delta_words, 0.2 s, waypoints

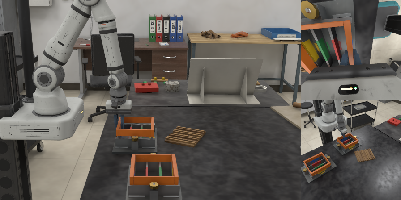R -136 646 1622, 0 99 10, -100 0 2, 13. Base. Camera 719, 0 31 95, 100 -1 0

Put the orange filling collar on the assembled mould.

R up 1 near 1 tipaway 1 tipright 1 close 13 B500500500
